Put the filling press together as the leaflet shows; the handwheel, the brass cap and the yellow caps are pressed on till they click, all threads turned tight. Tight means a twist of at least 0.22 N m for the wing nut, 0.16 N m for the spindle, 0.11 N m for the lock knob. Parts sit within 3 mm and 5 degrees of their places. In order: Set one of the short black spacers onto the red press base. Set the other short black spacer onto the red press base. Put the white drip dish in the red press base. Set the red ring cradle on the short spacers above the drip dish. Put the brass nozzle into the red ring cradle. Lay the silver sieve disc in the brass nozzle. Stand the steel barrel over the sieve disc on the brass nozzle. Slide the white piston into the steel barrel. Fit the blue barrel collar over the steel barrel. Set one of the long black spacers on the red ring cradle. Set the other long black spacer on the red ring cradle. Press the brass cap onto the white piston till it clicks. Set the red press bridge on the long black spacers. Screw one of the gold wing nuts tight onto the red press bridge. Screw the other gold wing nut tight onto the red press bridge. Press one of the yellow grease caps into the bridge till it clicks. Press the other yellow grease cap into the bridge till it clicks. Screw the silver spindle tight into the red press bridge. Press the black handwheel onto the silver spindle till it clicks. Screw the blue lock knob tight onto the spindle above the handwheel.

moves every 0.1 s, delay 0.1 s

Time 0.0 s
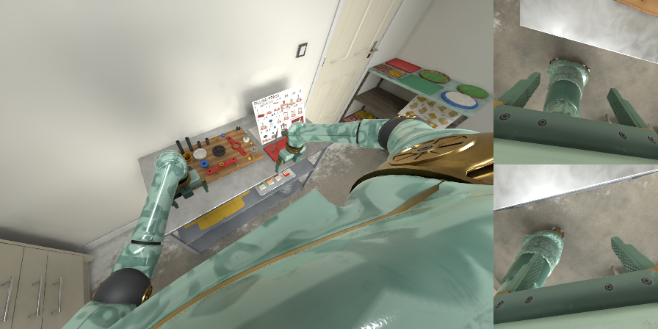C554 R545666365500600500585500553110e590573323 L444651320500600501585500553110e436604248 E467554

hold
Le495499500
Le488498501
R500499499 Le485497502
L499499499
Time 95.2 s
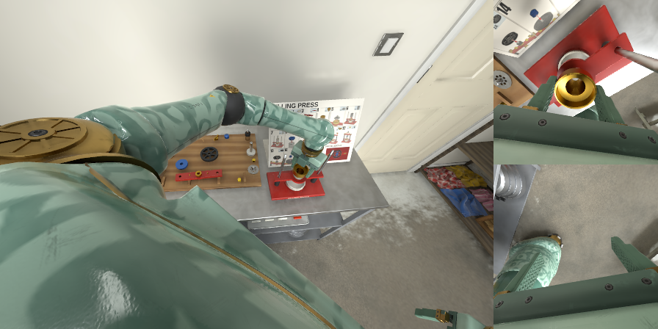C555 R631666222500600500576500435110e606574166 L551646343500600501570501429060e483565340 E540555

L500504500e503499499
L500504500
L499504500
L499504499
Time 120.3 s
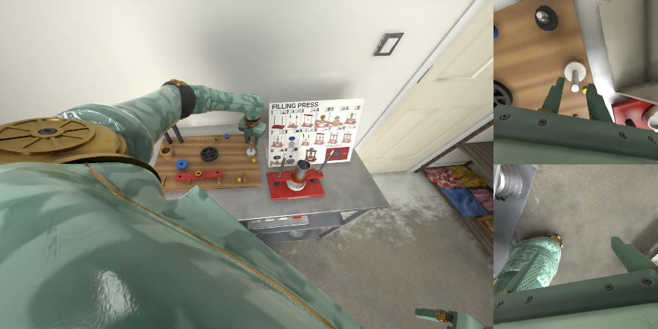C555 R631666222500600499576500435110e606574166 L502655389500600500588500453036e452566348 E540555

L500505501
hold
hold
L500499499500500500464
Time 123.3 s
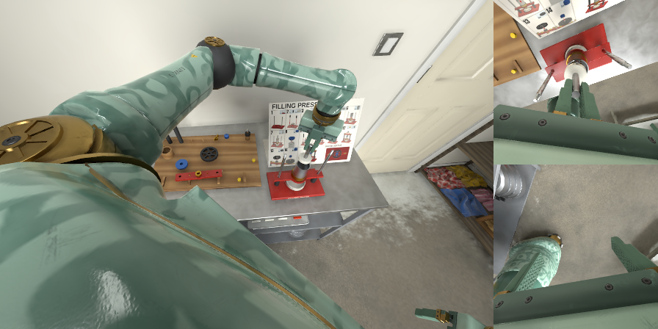C555 R631666222500600500576500435110e605574166 L551613344500600500586500450013e479545347 E540555

hold
hold
hold
L499500500
L499502500501500500500
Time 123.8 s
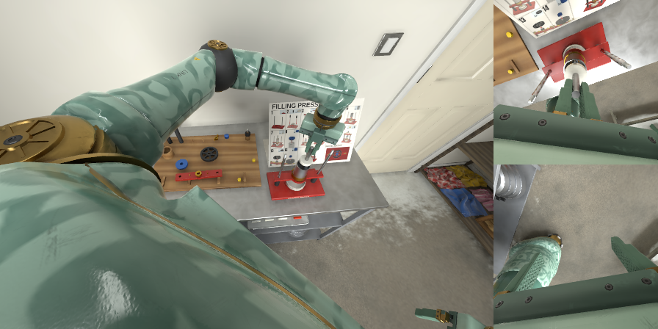C555 R631666222500600499576500435110e606574166 L551614344501600500586499450013e480545346 E540555

L499504499
L499505499501500500500
L499504499
L500504500
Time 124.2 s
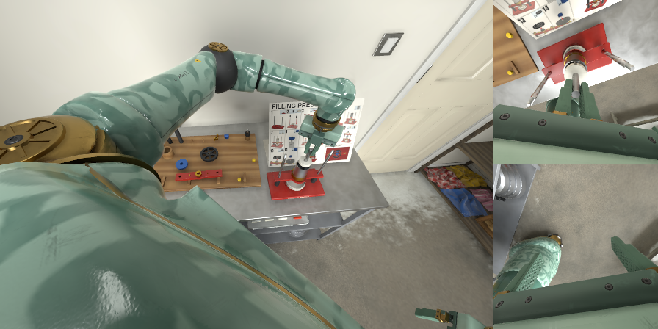C555 R631666222500600499576500435110e606574166 L551617343501600501586500450013e480546346 E540555

L500504500
L499504500
L499504500
L500504500
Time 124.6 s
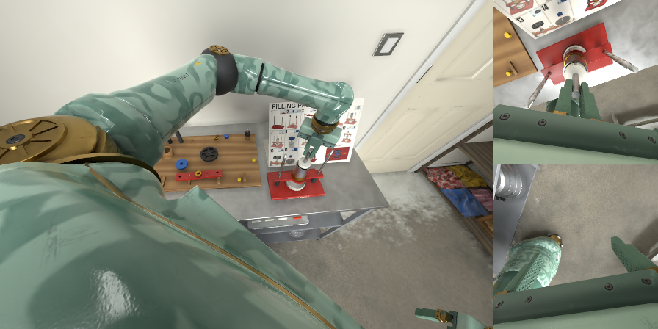C555 R631666222500600499576500435110e606574166 L551619343501600501586500450013e480547346 E540555

L500504499
L500505499
L499505500
L499504500
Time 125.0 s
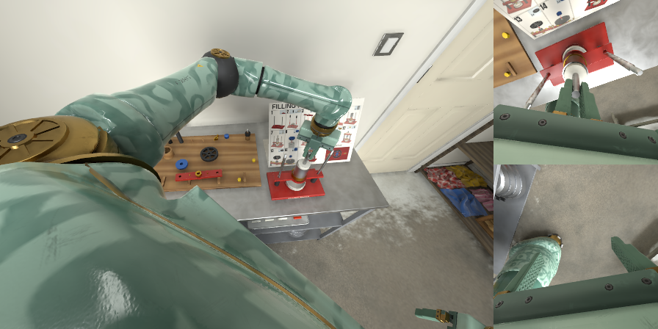C555 R631666222500600500576500435110e606574166 L551621343501600501586500450013e480549346 E540555

L500503500
L500501500
hold
hold
L499506500
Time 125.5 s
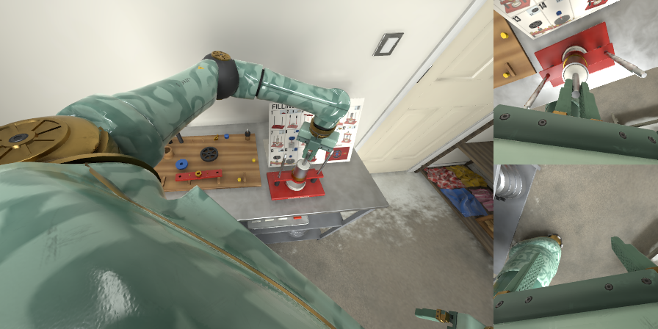C555 R631666222500600500576500435110e606574166 L551622343501600501586500450013e480549346 E540555

L499514500
L500518499
L500517499
L499513500
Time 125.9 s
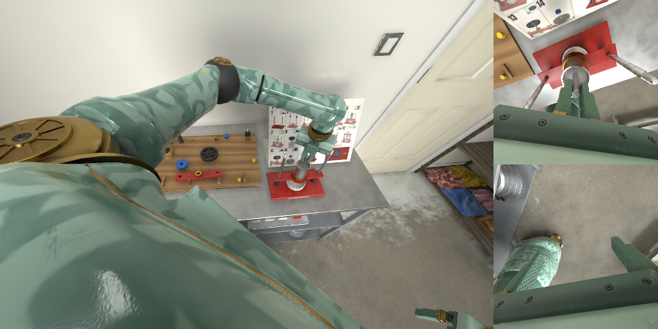C555 R631666222500600499576500435110e606574166 L551629343500600501586500450013e481554344 E540555

L499508500
L500504500
hold
hold
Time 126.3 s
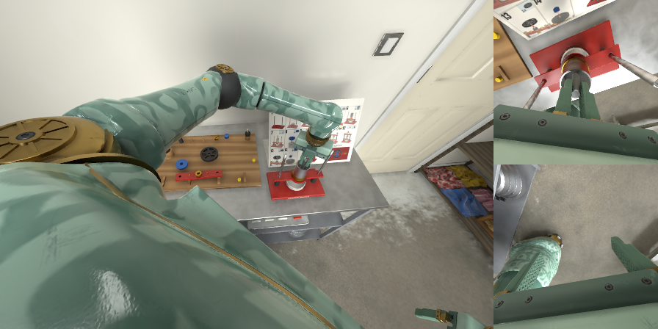C555 R631666222500600500576500435110e606574166 L551631343501600501586500450013e481555344 E540555

L500499500
hold
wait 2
L499500500500500500515
hold
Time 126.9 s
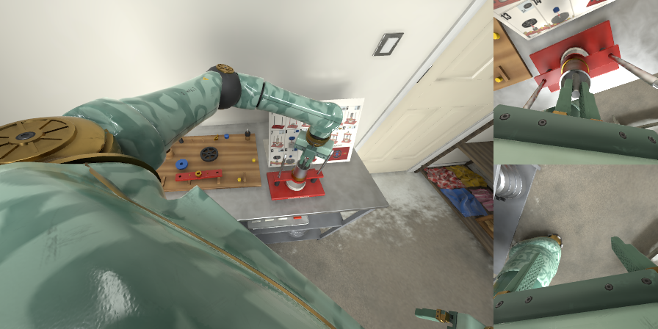C555 R631666222500600500576500435110e606574166 L551632343501600501586500450028e481555344 E540555

hold
hold
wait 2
L500488499
L499476499500500501500
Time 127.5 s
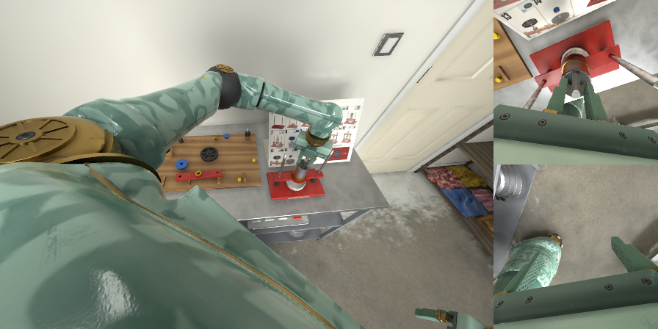C555 R631666222500600499576500435110e606574166 L551630343501600501586500450028e481554344 E540555

L495464500499500501500
L489456501
L475460504499499500500
L460470507500499500540
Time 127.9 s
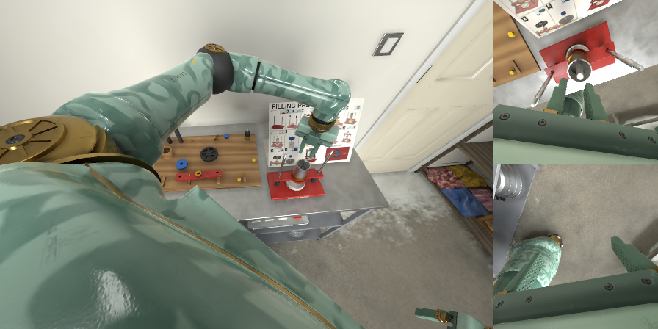C555 R631666222499600500576500435110e605574166 L545613344500600500587500450028e474544349 E540555

L451486509500500501540
L446498509499499501537
L445504509
L445506510
